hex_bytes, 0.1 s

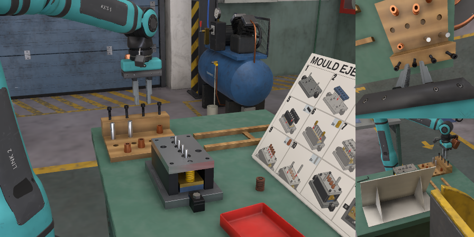R -107 326 1079, 0 100 0, -96 0 -29, 25. Camera 431, 0 34 94, 100 1 0

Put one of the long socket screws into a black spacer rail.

7FD7FE806800800800C6D
